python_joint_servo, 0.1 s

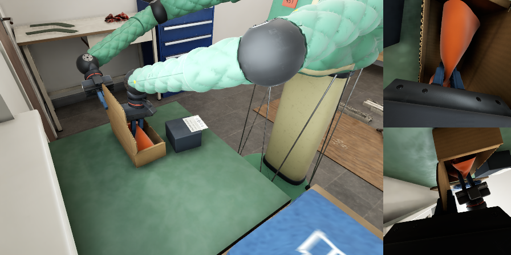R joints 56 56 -73 85 134 -59 -87, 810 -295 892, 0 87 -50, -100 0 0, 3. L joints 85 5 -114 86 75 -64 -3, 748 -187 805, 16 1 -99, 99 0 16, 15. Torso joints 749. Base. Camera 973 515 1374, -45 -65 -61, -83 56 1
right.servo_j([0.986, 0.973, -1.266, 1.483, 2.345, -1.032, -1.520])
right.gripper.move(0.003)
left.servo_j([1.475, 0.093, -1.991, 1.494, 1.316, -1.124, -0.055])
left.gripper.move(0.015)
torso.move(0.749)
base.move(0.000, 0.000, 0.000)

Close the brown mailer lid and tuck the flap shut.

right.servo_j([0.986, 0.973, -1.265, 1.484, 2.347, -1.033, -1.519])
left.servo_j([1.458, 0.080, -2.016, 1.469, 1.274, -1.095, -0.039])
left.gripper.move(0.009)
torso.move(0.748)
base.move(0.000, 0.000, 0.001)
